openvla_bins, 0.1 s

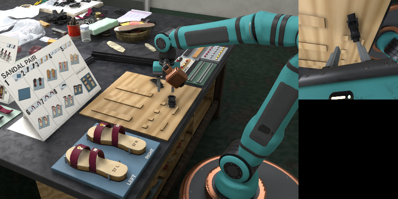R 72 -46 1353, 0 84 54, 100 4 -7, 48. Camera 805, -1 -83 -55

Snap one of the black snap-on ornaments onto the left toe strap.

132 130 134 128 127 127 112
